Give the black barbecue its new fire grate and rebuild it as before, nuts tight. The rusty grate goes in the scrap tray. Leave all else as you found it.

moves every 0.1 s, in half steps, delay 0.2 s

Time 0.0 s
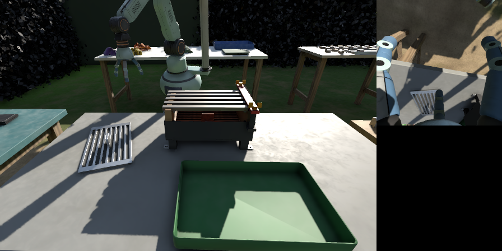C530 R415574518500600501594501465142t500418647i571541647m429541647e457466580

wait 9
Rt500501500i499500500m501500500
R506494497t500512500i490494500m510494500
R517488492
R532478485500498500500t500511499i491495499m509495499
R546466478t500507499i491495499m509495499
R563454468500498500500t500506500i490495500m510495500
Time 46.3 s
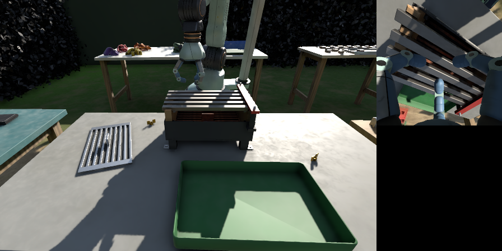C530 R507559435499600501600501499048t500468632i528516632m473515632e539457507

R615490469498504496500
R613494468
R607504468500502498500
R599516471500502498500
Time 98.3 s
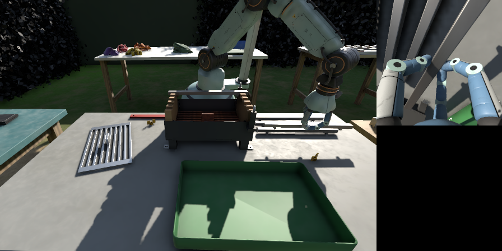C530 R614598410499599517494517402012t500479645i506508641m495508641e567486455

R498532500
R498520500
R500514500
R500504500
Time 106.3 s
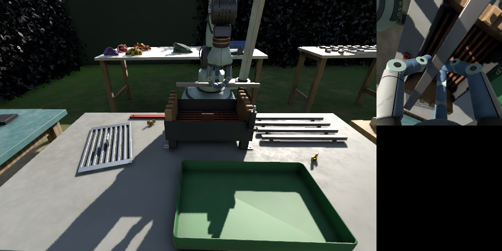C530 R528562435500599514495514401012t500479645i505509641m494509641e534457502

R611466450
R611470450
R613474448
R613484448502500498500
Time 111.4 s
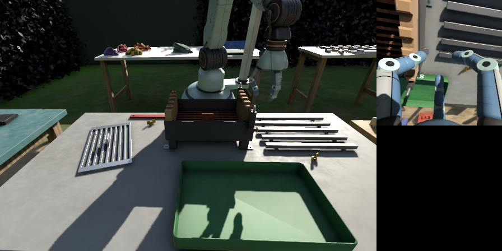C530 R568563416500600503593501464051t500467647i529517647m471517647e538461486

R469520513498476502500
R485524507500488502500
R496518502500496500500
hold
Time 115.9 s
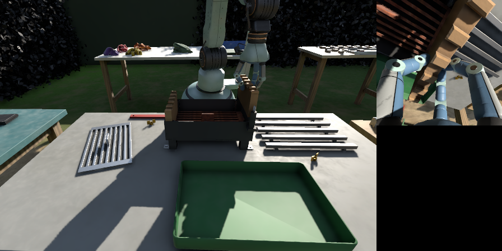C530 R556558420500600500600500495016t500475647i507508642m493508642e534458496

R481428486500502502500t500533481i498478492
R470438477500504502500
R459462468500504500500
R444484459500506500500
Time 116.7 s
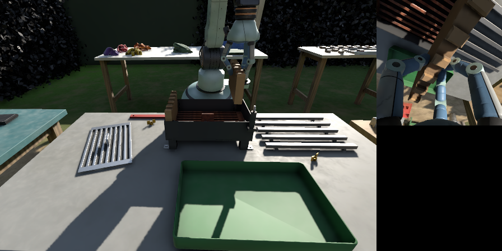C530 R540543408500600500599500489016t500475647i507508642m493508642e534458494

R402510427498510502500
R400510426498510502500
R402510429498508502500
R406514429498508502500
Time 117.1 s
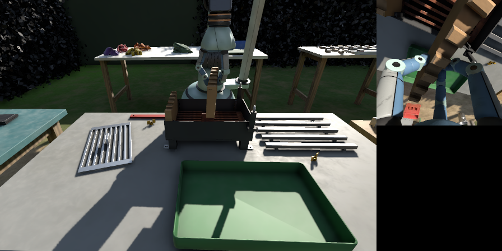C530 R518546392500600500598500482016t500475647i507508642m493508642e532463479

R408516429498510502500
R412524434500510502500t500534479i499478492
R415532438500508502500
R425542445498506502500
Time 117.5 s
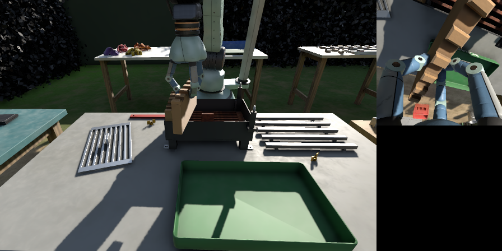C530 R497550377500600500597500475016t500475647i507508642m493508642e524472462

R436554452498506502500
R453566463498506502500
R470576477
R487578489
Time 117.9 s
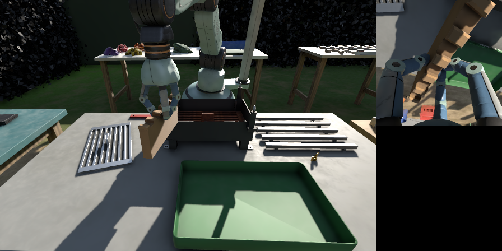C530 R481562366500600500596500471016t500475647i507508642m493508642e514485448

R498580496
R502578498
R502570500
R502558502
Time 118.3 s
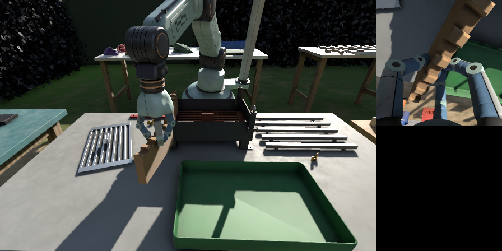C530 R478580363500600499595500470016t500475647i507508642m493508642e511493442

R502538502
R500524502
R500514500
R500508500
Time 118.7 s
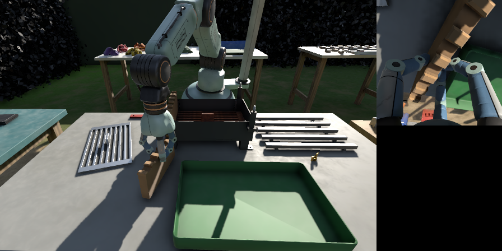C530 R478593364500600499595500470016t500475647i507508642m493508642e510497439

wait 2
R500502502t500519492i499489497m501489497
Rt500501500i499500500m501500500
Rt500498500i502501500m498501500
Rt500496499i504502500m496502500
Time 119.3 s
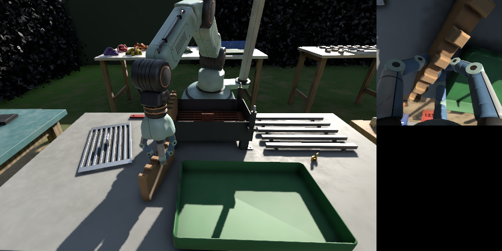C530 R478595363499600499595500470016t500475647i507508642m493508642e510498438

Rt500491499i515506502m485506502
Rt500490499i521508503m479508503
Rt500496500i519506503m481506503
Rt500501500i510503502m490503502
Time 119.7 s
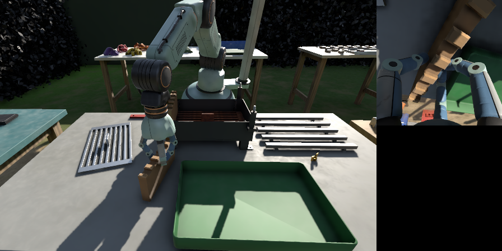C530 R478595364499600499595501470026t500470646i511511643m488511643e510498438

R500494500t500503500m497500501
R500484500
R500466500t500501500
R500444500
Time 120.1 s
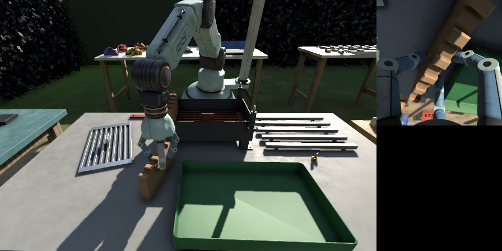C530 R478595364499600499595501470051t500466646i528517646m471517646e510498439

R501426508
R504416520502498500500
R506418545502494500500
R507424571500492500500
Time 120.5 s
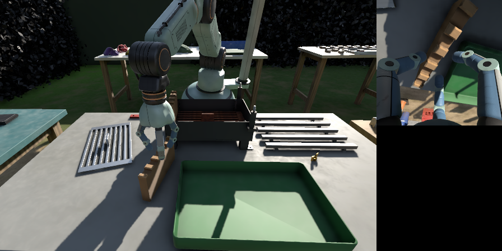C530 R478583364499600499595501470050t500467646i529517646m472516646e511493442

R509436595500488500500
R510448609502486500500
R511460616502486498500
R513468620502486498500
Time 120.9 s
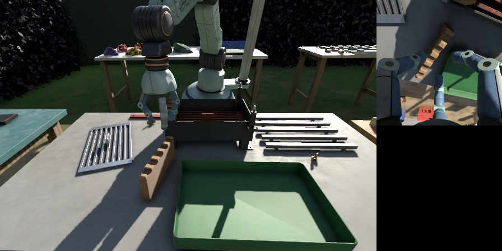C530 R480567379499600499597501476050t500467646i529517646m472516646e516478455

R513478622504486500500
R511488622504484500500
R510502603502486500500
R508520581502490500500
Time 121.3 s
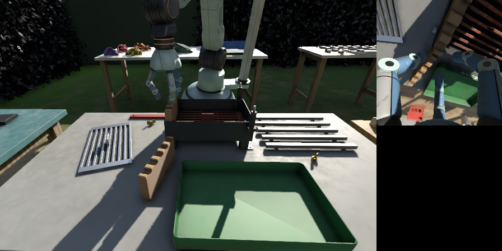C530 R483559405499600499599501486050t500467646i529517646m472516646e524465476

R505530553502494500500
R502528524
R499518508
hold
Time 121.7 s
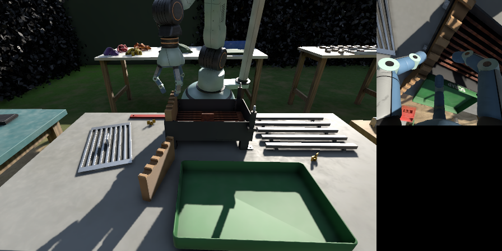C530 R485562422499600499600501494050t500467646i529517646m472516646e529460488

R500502500
hold
R500500500
R500504500
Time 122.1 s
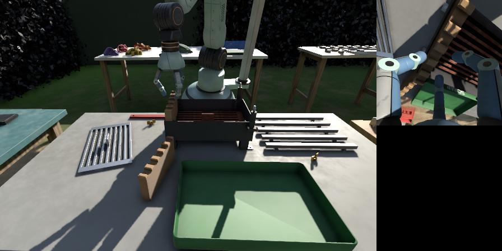C530 R485565424499600500600501494050t500467646i529517646m472516646e529460487

R500512502500498500500
R500522502
R500534500
R500540500
R500536500
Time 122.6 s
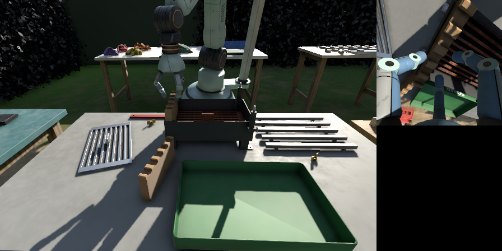C530 R485567424499600500600501495050t500467646i529517646m472516646e529460486

R500526500500500500500
R502520500
R502512500
hold
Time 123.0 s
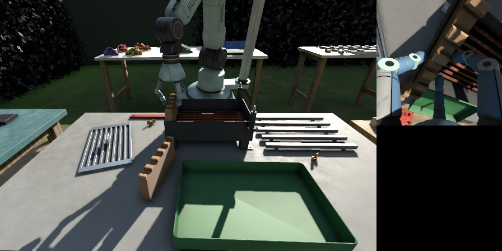C530 R485575424499600500600501495050t500467646i529517646m472516646e526462483

hold
hold
Rt500511500i491494500m509495500
hold
Rt500512500i491494500m510495500
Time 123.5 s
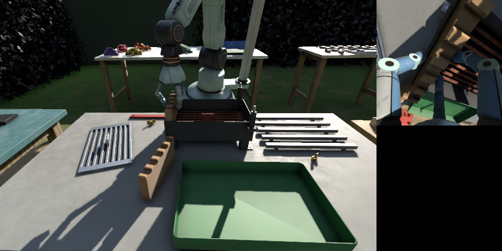C530 R485577424499600500600501495050t500467646i529517646m472516646e526462482

Rt500499499i491495500m509495500
Rt500507497i493496497m507496497
R500502500t500519491i482489489m517489489
Rt500529485i474484479m526484479
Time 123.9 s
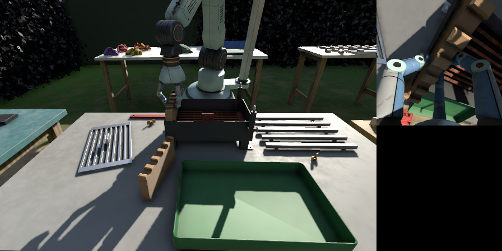C530 R485576424499600500600501495031t500475647i520512647m481512647e526462482

Rt500528485i477484482m523484482
R502496500t500530484i483483486m517483486
R502490500i488482489m512482489
R500480500t500529485
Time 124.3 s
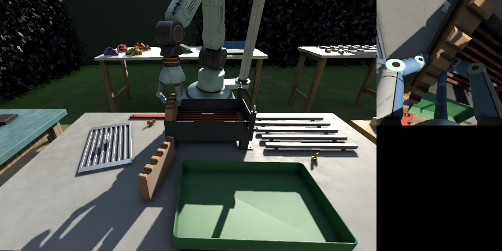C530 R485577424499600500600501495016t500476646i506510640m494510640e526462482

R500468500i489481489m511481489
R502458500
R500444500
R500442500t500530484i490481489m510481489
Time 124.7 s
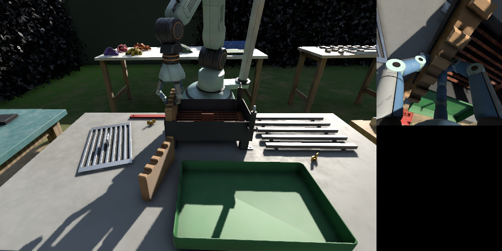C530 R485574424499600500600501495016t500476646i506510641m494510641e527461483

R500452500
R500464500
R500474500t500531482i492481489m509481489
R500484500
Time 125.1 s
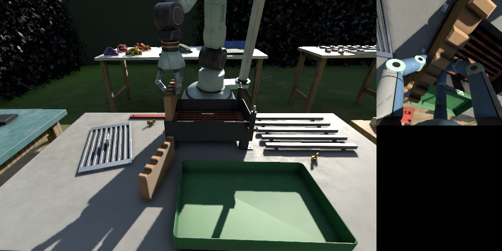C530 R485563424499600500600501495015t500475647i506509642m494509642e529460488

Rt500530484i483485484m517485484
R500496500
hold
hold
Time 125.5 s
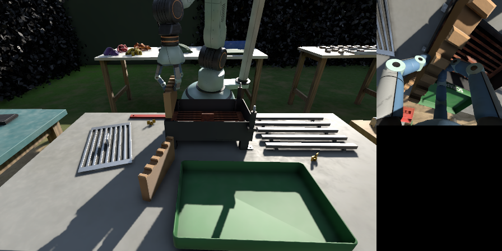C530 R485560424500600500600500495016t500476646i506509641m494509642e530460489

R494492497500498500500
R487488491500496500500
R474482481500492500500
R462478474500488500500
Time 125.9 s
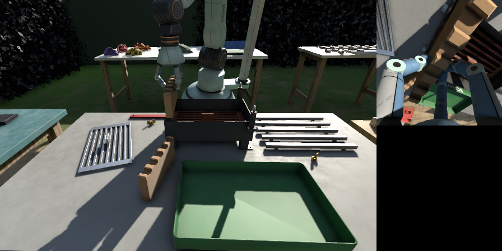C530 R484560424500600500600500496016t500476646i506510641m494510641e530460489

R451480467500486500500
R443490461500484502500
R440518458498482502500
R440544458498482500500
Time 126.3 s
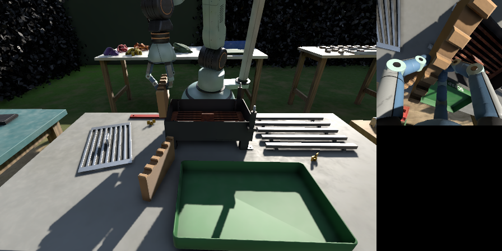C530 R478557420500600501600500502016t500476646i506510641m494510641e525462483

R449568465498486500500
R458582472498488502500
R472588481500492502500
R483586488500496502500
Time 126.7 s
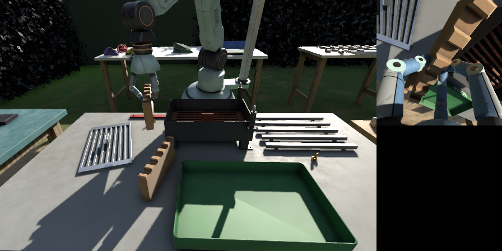C530 R465564411501600500599499515016t500476646i506510641m494510641e515468471

R492574495498498502500
R498558500498498500500
R500542500
R500528500
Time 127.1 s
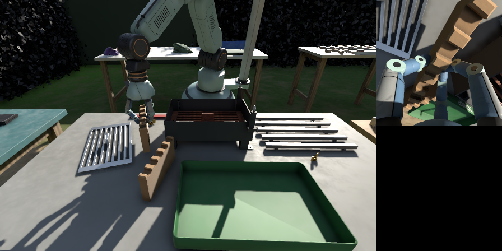C530 R459584407500600500598500521016t500476646i506510641m494510641e507476462

R502516500
R502510502
hold
hold
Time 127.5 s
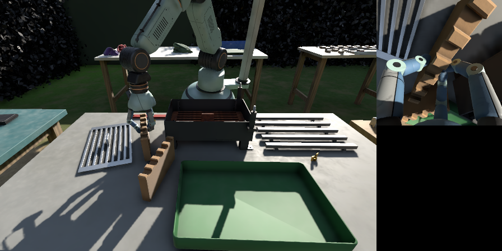C530 R459594407501600500598499522016t500476646i506510641m494510641e505479459

R500498500
hold
R500494500
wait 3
R500500500t500525488i485487488m515487488
Rt500511496i494494496m506494496
Rt500499500i501500500m499500500
Rt500497500i503501500m497501500
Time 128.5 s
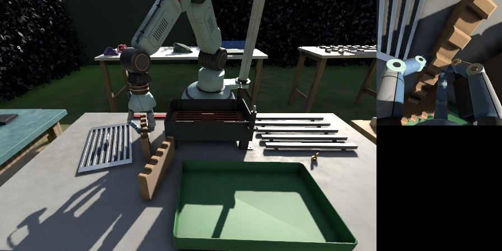C530 R459595407501600500598500522016t500477646i506510641m495510641e505479459

Rt500495500i504502500m496502500
Rt500490500i516506503m484506503
Ri521507504m479507504
Rt500497499i522507504m477508504
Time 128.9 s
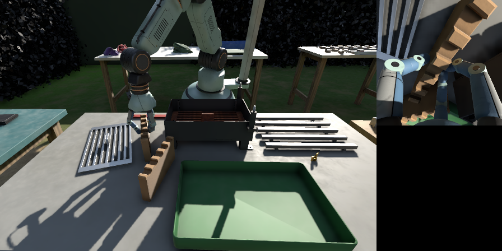C530 R459595407500600499598500522022t500473647i508512641m492512641e505479459

Rt500501500i512502503m488502503
Ri503499501m497499501
hold
Ri498498500m502498500
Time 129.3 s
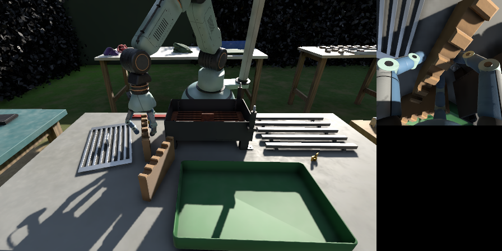C530 R459595407500600499598500522054t500466646i530519646m470520646e505479459

hold
R500492500
R500482500
R500462500
R500440500
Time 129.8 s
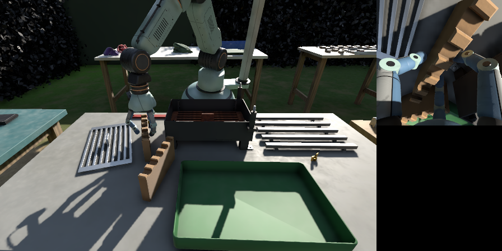C530 R459594407500600499598500522050t500467647i529517646m471517646e505478459

R512430503500510500500
R525430508500524500500
R549440515502544500500
R573454519502564498500
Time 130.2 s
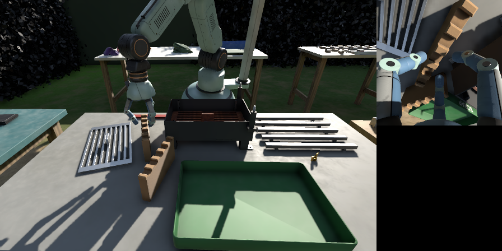C530 R460583407500600499598500518050t500467647i529517646m471517646e509474464

R588470522502576498500
R592484525502582498500
R596494525500586498500
R598498525500586500500
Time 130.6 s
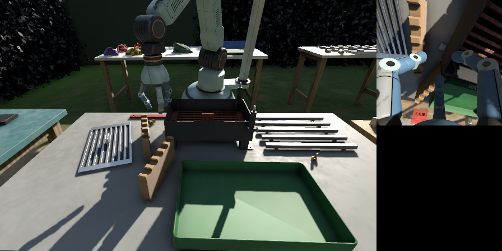C530 R474572411500600500597500474050t500467647i529517646m471517646e519467473

R598500525502586498500
R594502525502586498500
R590508524502584498500
R588514524500578498500
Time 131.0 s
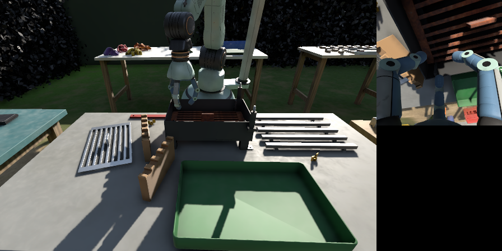C530 R496571416499600500561501421050t500467647i529517646m471517646e529462483

R573526519500564498500
R551536513500548498500
R529536507500528498500
R514528503500512498500
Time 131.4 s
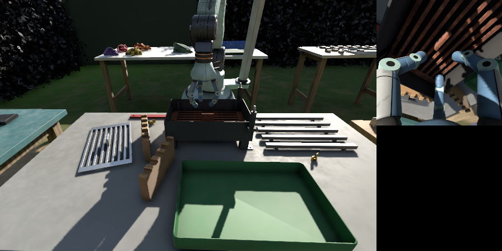C530 R514574421499600500509501400050t500467647i529517646m471517646e533460489

R504516502
hold
hold
R498504500t500504500i497498500m503498500
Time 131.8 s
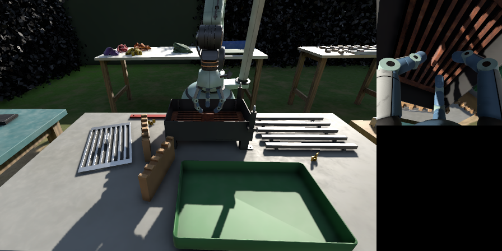C530 R519580422500600501495501400050t500467647i529517646m471517646e533460487

R498508498t500506500i491495500m509495500
R498516498m508495500
R500522500t500506500i496498500m504497500
R500524500t500504499i497498499m503498499
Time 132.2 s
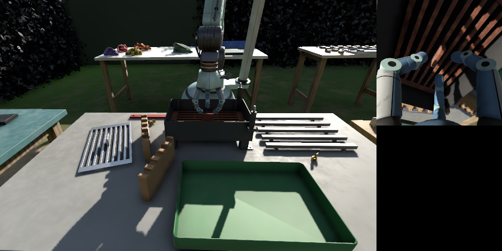C530 R518581422500600501495501400044t500470647i526515646m474515647e532461486

R500522500t500511496i489493495m512493495
R500518500t500504498i495497498m505497498
R500516500t500509497i489494495m511494495
R500512500t500496502i505503503m494503503
